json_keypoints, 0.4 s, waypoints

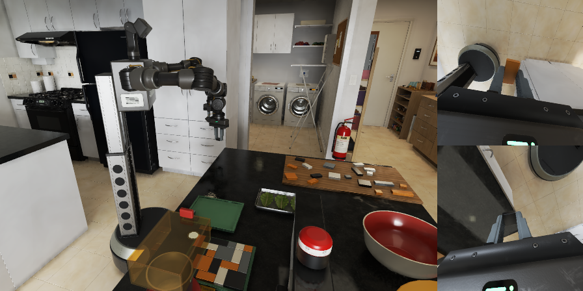R 521 -214 1013, 0 0 -100, -75 66 0, 25. L 521 205 1013, 0 0 -100, 86 -52 0, 25. Base. Camera 333 -1565 1496, 13 92 -36, 99 -14 0
{"right": {"points": [520.4, -214.6, 1133.0, 537.5, -229.1, 1013.0, 503.9, -199.4, 1013.0]}, "left": {"points": [520.4, 206.0, 1132.8, 539.7, 193.9, 1012.8, 501.3, 217.0, 1012.7]}, "base": [0.0, 0.0, 0.000]}

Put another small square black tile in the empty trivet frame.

{"right": {"points": [522.2, -213.0, 1132.5, 537.5, -226.4, 1012.5, 507.0, -199.4, 1012.5]}, "left": {"points": [521.9, 207.5, 1131.8, 539.5, 196.2, 1011.8, 504.6, 217.3, 1011.7]}, "base": [-88.5, 7.3, -0.170]}
